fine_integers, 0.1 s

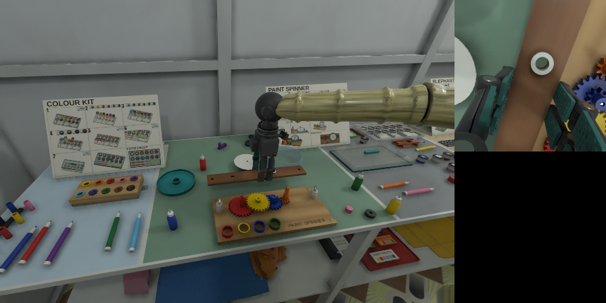R 638 -254 876, 0 0 -100, -100 4 0, 47. Base. Camera 138 -20 1304, 82 -18 -54, -21 -98 0
63831,-25354,87603,-21699,22651,-25,4724,0,0,0

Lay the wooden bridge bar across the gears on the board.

60215,-25631,90771,-21737,22674,-18,3752,13,3,4
